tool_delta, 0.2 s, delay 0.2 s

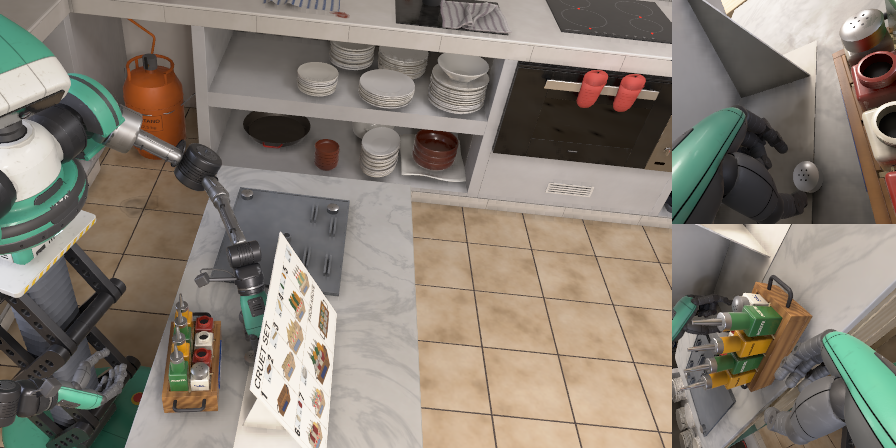R -362 1093 782, 30 7 95, 63 74 -26, 30, tips 15 24 125, 21 70 125, 4 69 125, -12 70 122, -28 72 109. L -88 1177 904, 0 100 1, -42 -1 91, 29, tips 15 -16 125, 15 -77 125, 6 -44 74, -10 -40 65, -21 -39 59. Base. Camera 1232, 6 66 75, 100 -9 0

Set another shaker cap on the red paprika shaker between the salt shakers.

R500500500500500500501t500500500m500500500r500500500l500499500 L499502519500500498499t500500500m500500500r500500500l500500500 B500500500
